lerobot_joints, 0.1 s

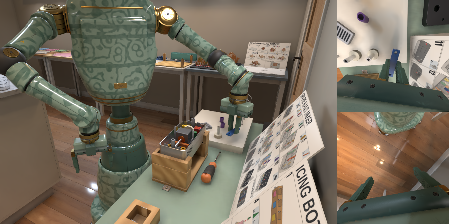R joints 71 25 -119 88 -131 62 -120, 386 -140 774, 0 0 -100, 0 100 0, 110. L joints 34 49 -35 84 90 -107 -9, 457 406 887, 1 0 -100, 87 49 0, 17. Torso joints 412. Base. Camera 1118 -67 1283, -88 27 -38, 29 96 0
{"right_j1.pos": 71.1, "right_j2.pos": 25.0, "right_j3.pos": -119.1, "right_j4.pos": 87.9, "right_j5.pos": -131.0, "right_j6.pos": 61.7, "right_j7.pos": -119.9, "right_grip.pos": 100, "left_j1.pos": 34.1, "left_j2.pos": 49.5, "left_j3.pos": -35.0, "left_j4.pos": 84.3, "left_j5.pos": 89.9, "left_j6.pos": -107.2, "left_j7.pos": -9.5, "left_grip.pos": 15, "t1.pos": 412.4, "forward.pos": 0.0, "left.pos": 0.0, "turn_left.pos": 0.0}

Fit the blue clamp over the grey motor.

{"right_j1.pos": 71.1, "right_j2.pos": 25.0, "right_j3.pos": -119.1, "right_j4.pos": 87.9, "right_j5.pos": -131.0, "right_j6.pos": 61.7, "right_j7.pos": -119.9, "right_grip.pos": 100, "left_j1.pos": 36.5, "left_j2.pos": 47.9, "left_j3.pos": -35.2, "left_j4.pos": 87.1, "left_j5.pos": 93.2, "left_j6.pos": -113.5, "left_j7.pos": -12.0, "left_grip.pos": 7, "t1.pos": 412.6, "forward.pos": -0.1, "left.pos": 0.0, "turn_left.pos": 0.0}
